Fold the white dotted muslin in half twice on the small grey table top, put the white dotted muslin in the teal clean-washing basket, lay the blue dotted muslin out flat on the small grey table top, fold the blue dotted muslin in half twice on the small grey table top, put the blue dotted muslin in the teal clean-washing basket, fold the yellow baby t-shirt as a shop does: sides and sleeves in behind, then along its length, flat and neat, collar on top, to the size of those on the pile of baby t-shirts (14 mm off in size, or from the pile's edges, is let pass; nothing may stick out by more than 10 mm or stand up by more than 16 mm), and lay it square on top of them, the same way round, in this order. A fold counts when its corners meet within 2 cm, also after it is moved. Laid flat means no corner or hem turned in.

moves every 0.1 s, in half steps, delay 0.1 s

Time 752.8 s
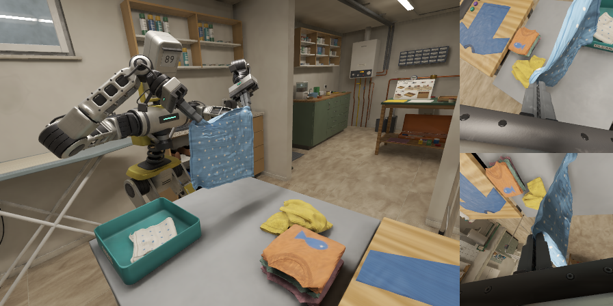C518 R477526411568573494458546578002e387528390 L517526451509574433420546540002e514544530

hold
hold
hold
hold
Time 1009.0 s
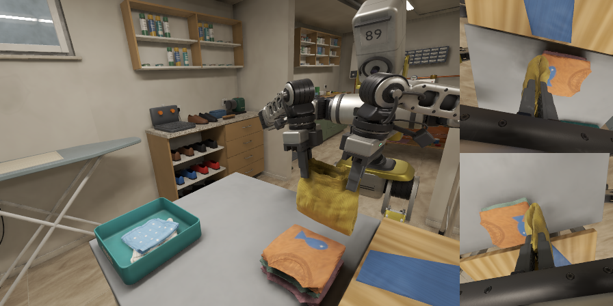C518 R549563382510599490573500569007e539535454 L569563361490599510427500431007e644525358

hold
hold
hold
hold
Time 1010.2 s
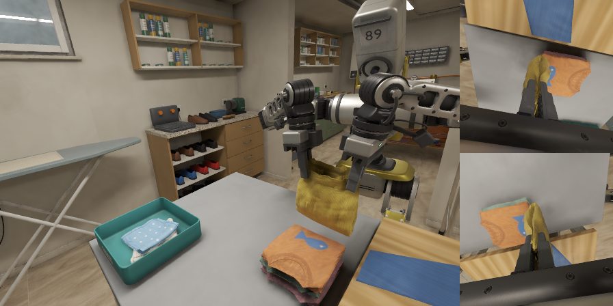C518 R549563382510599490573500569007e538535454 L569563361490599510428500431007e644525358

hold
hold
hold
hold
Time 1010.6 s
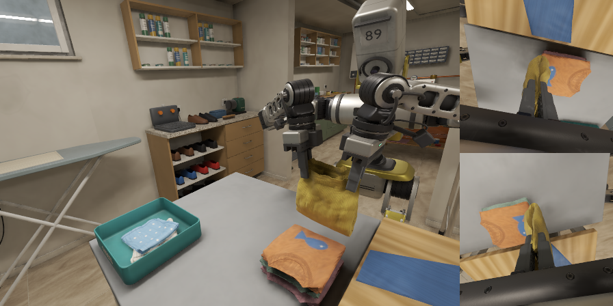C518 R549563382510599490573500569007e538535454 L569563361490599510427500431007e644525358

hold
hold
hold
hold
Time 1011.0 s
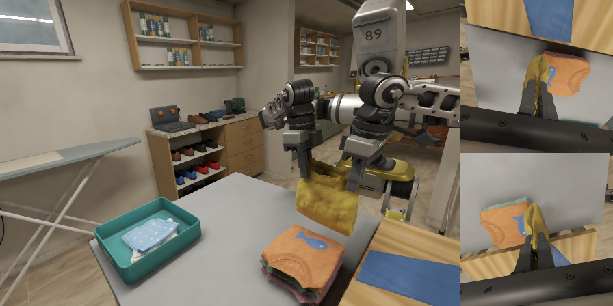C518 R549563382510599490573500569007e538535454 L569563361490599510427500431007e644525358

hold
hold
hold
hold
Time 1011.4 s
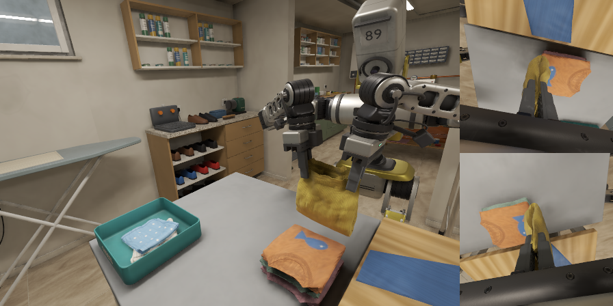C518 R549563382510599490573500569007e538535454 L569563361490599510427500431007e644525358

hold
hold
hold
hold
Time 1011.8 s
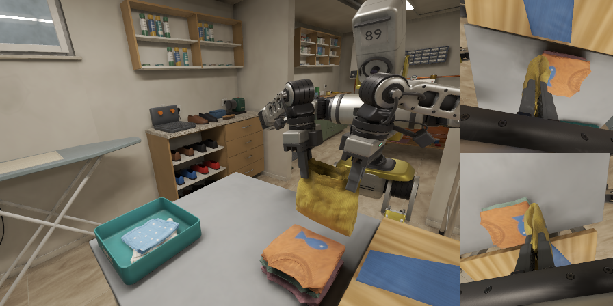C518 R549563382510599490573500569007e538535454 L569563361490599510427500431007e644525358

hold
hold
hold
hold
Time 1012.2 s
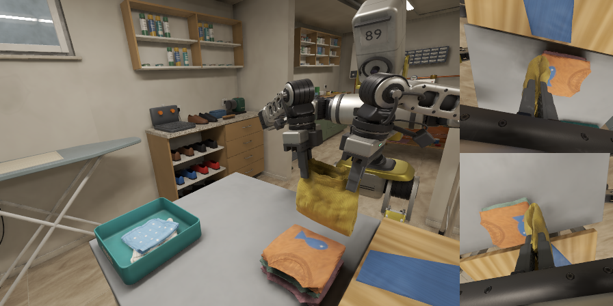C518 R549563382510599490573500569007e538535454 L569563361490599510427500431007e644525358

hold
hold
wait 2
R498504500 L498504500
R494510502500498500500 L496506502500498500500
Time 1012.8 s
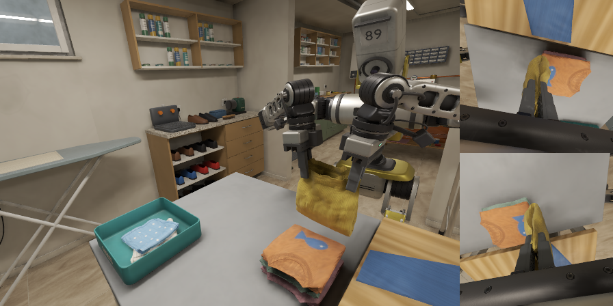C518 R549563382510599490573500569007e538535454 L569563361490599510428500431007e644526358

R492516504 L494510504
R492518504500496500500 L492514506500498500500
R490520502 L492518504
R492522500 L494520502500498498500
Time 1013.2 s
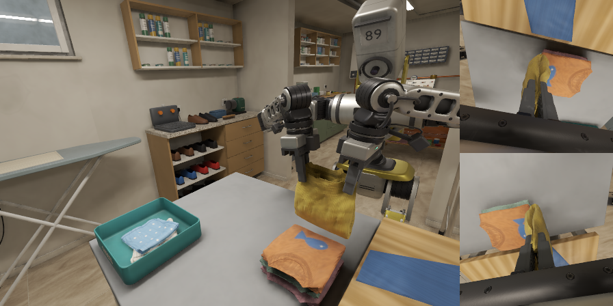C518 R547567382510599490571500570007e537537456 L567566362490599510429499430007e643527358

R494524498 L494520498
R494522496 L494520496
R490516490 L492516490
R487510487 L487512487
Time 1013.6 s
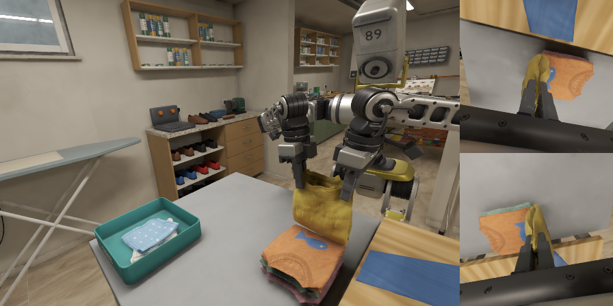C518 R546572381510599490571500570007e538539456 L566570361490599510429500430007e642529359

R485506485 L485508483
R483504485 L483504483500502500500
R483504485500502500500 L483504483
R485506485 L483506485
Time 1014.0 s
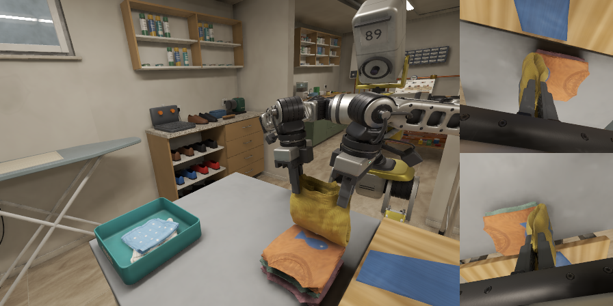C518 R542573378510599490572500570007e540538453 L562572357490599510428500430007e638529362

R485508485 L485510485
R485510485498500502500 L485512485500502502500
R485510487 L485512485498502502500
R487512489500502502500 L485510487
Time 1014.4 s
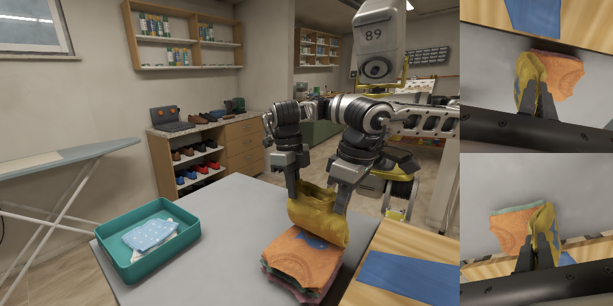C518 R539575375509599489572501570007e541538450 L559574354489599509428499431007e634530364

R489510488 L487508489
R494506490 L492506492
R496502496 L496504496
R498500500498500500500
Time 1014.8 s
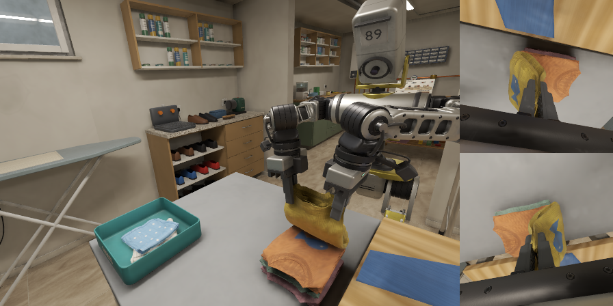C518 R537576373508599489572502569007e543538449 L557575353489599509428499431007e632530366

L500500500
hold
hold
hold
R496504498 L498502496500500502500
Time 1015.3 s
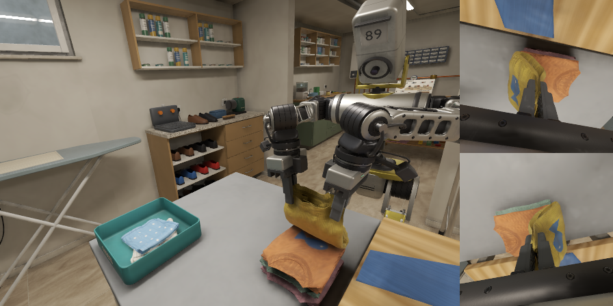C518 R537576373508599488572503569007e543538449 L557576353489599509428498431007e632530366

R494506494500500500500 L494504492498500502500
R491508488498500502500 L489510488498500502500
R487510487498502504500 L485512489496502502500
R485514487498502504500 L485514485496502504500
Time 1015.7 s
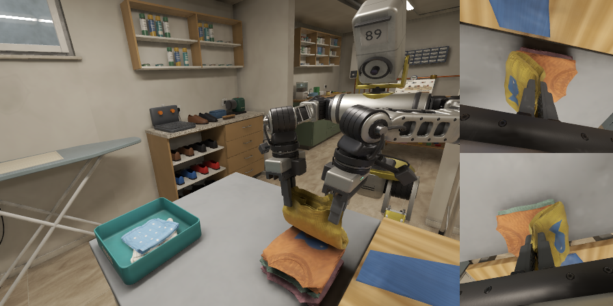C518 R535578371506599487573504569007e544538448 L555577350487599507427496431007e630531368

R487514487496500504500 L485514485496500504500
R487516487496500504500 L485516487496500504500
R485516487496500504500 L487516487496502504500
R487516487496500504500 L487518487496502504500
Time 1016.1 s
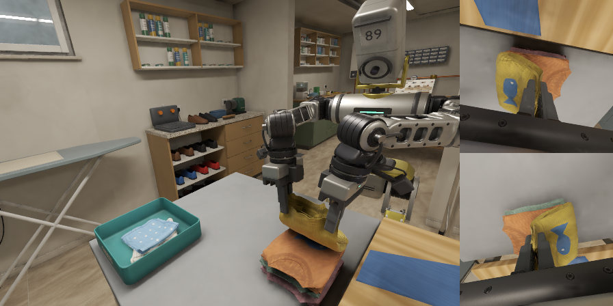C518 R532582368503599484573509568007e545539446 L552581347484599505427491432007e628532370

R487516489494502504500 L487518487494500504500
R490518490494502504500 L487520489494500504500
R490520490496500504500 L489520488496500504500
R491520488496500504500 L489522488496500504500
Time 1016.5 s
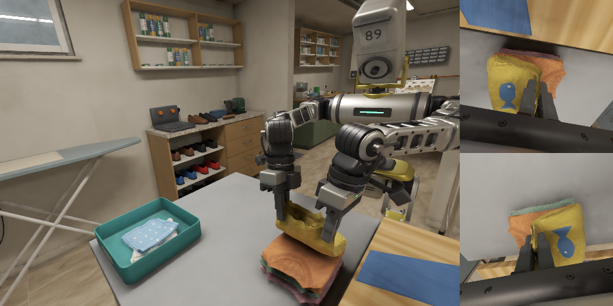C518 R530585366500598481573513567007e546541446 L549585345481598501427487433007e626534372

R492520490496502504500 L490520490496500506500
R492520492496502504500 L492520492496500506500
R494520494496500504500 L494520492496500504500
R496516496496500504500 L496518496496502502500
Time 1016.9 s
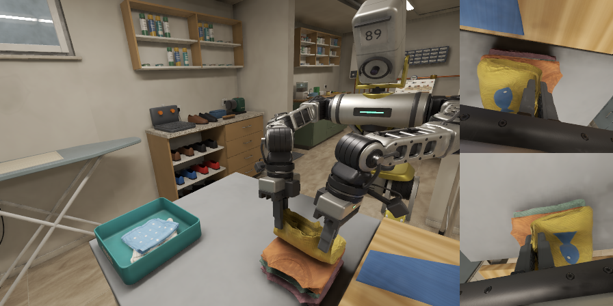C518 R528590364496597478572518567007e546543446 L547590343477597498428482433007e626537371

R496512498 L496512498
L500506498
hold
R500500500
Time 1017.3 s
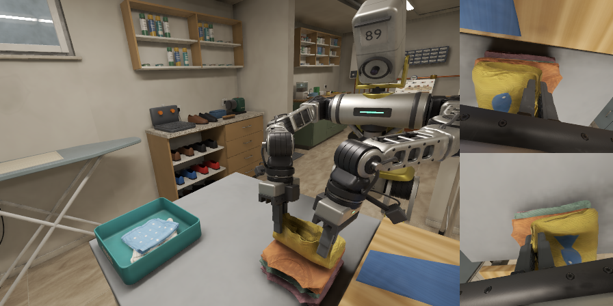C518 R528591363495597477572519566007e546544446 L547591343477597498427481434007e626538371

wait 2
R502494502 L502496502
R504488504502500498500 L504488504502500498500
R504482506504500496500 L506480508504500496500
R508478508504500496500 L508478510504500496500
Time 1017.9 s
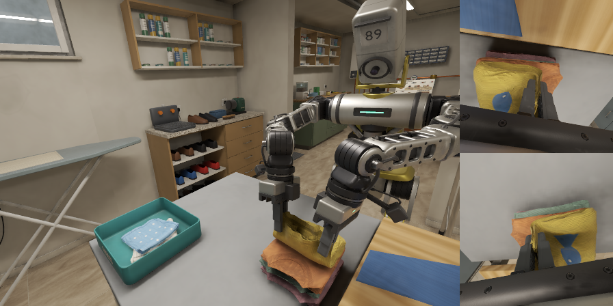C518 R528590364496597478573518566007e546543446 L548589343478598499427483434007e626537371

R508476510504500496500 L511476512504500496500
R511474512506498494500 L513474511506498496500
R513474511506498494500 L513474513506498494500
R513476511506500494500 L513476511506500494500
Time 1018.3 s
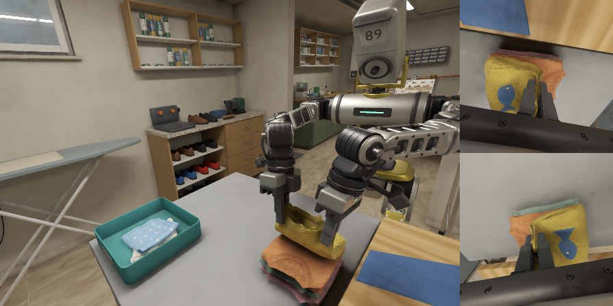C518 R530584366501598481573512568007e546540446 L550584346481598502427487432007e627534370

R513478513506500496500 L513476513506500494500e506480494
R513478513506498494500 L515478515506498494500
R515478515506498494500 L517478515504498494500
R515482515506500494500 L517482515506500494500
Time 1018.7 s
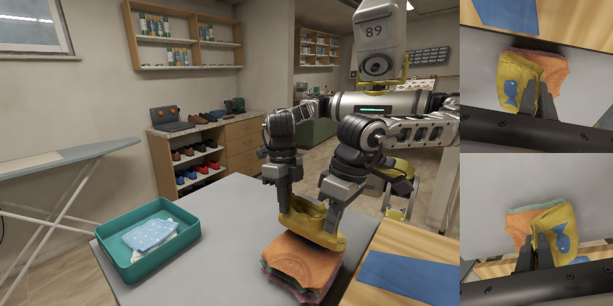C518 R533579369504599485572507569007e545537447 L553579349485599505427493432007e629531369

R515478515504500496500 L517478515
R517478517504498496500 L517478515504498496500
R517480517504498496500 L517480517504498496500
R517482517 L517482517
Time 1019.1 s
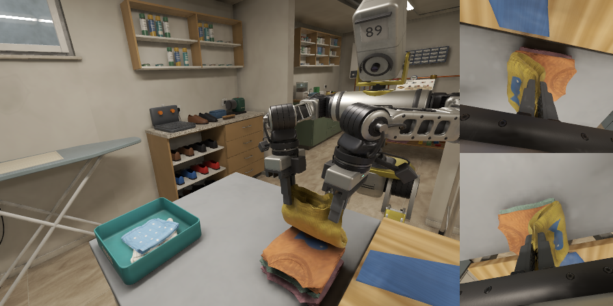C518 R537575372508599488572503569007e543536449 L556574352488599508428497431007e632530366

R517484517502500498500 L519482517502500498500
R517484519504500498500 L519482517502498498500e521488487
R519484517502498498500e489496513 L517484519
R519484517502498498500 L519484517
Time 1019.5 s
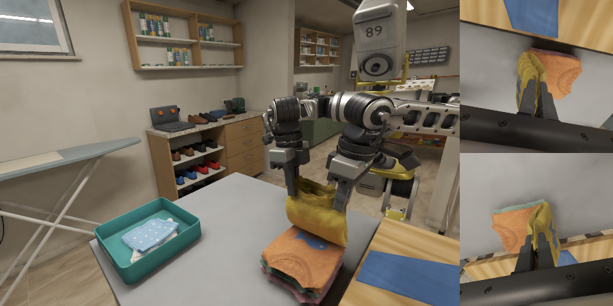C518 R540572376509599489572501569007e541537451 L560571356489599509428499430007e636528363

R517484519 L519484519502500498500
R519490519 L521490521
R519496521 L519496519
R519498519502498498500 L519498517502498500500
